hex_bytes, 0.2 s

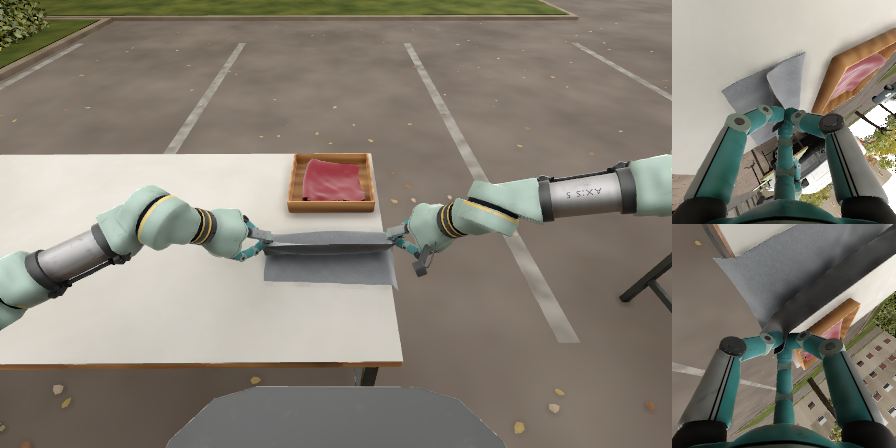R 132 498 453, -42 78 46, -48 -62 62, 0, tips 0 -10 145, 6 5 144, -6 4 144. L -154 496 444, 45 75 48, -44 -28 85, 0, tips 0 8 145, 8 -3 145, -7 -2 145. Base. Head 0 45. Camera 1397, 0 71 71, 100 0 0

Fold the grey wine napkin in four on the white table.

7D58857DA816801834FFF8008008008008008008008008007A388F7EF80C8137CDFFF800800800800800800800800800800800800800800
